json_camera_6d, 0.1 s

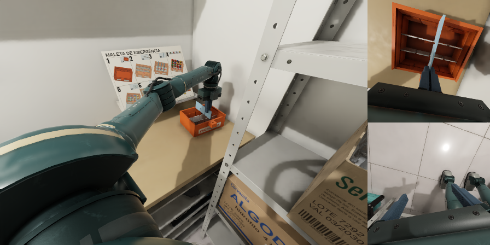R 114 912 162, 0 82 58, -89 -27 38, 110. L 126 -65 709, 0 82 58, 88 -28 39, 2. Base. Head 46 35. Camera 1315, 0 -82 -58
{"right": {"position": [0.114, 0.912, 0.162], "rotation": [-0.463, 0.509, -0.726, -0.887, -0.269, 0.376], "gripper": 0.110}, "left": {"position": [0.126, -0.065, 0.709], "rotation": [-0.482, -0.504, 0.716, 0.876, -0.280, 0.392], "gripper": 0.002}, "base": [0.000, 0.000, 0.000], "head": [0.799, 0.618]}

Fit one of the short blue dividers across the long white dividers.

{"right": {"position": [0.114, 0.912, 0.162], "rotation": [-0.463, 0.509, -0.726, -0.887, -0.269, 0.376], "gripper": 0.110}, "left": {"position": [0.126, -0.052, 0.718], "rotation": [-0.483, -0.505, 0.716, 0.876, -0.280, 0.393], "gripper": 0.000}, "base": [0.000, 0.000, 0.000], "head": [0.796, 0.618]}
